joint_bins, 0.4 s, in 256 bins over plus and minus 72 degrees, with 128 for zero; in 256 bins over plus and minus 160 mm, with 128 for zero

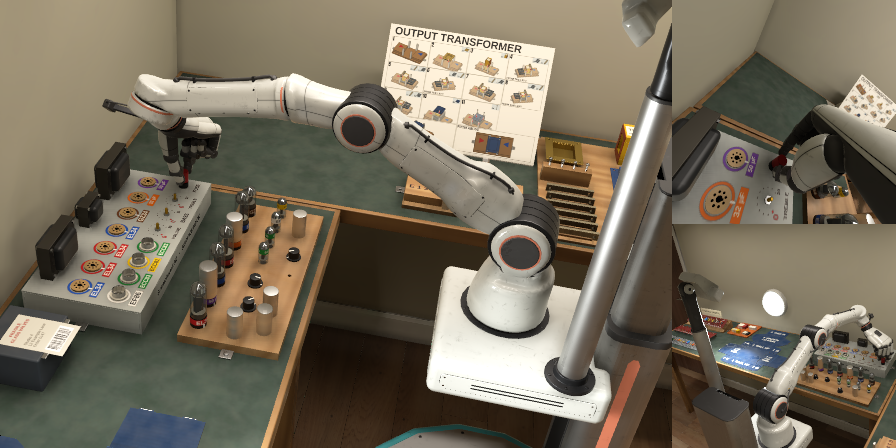R joints 6 56 47 -70 98 73, 782 -217 94, 0 -5 -100, -18 -98 4, 7, tips 19 49 177, 23 89 178, 9 64 89, -15 61 80, -31 60 72. Torso joints 515. Base. Camera 232 1339 1152, 10 -81 -58, -98 -19 9

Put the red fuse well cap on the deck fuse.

130 112 157 137 91 127 28 129 120 128 128 133 128 128 128 131 128 128 130 127 128 130 128 128 128 128
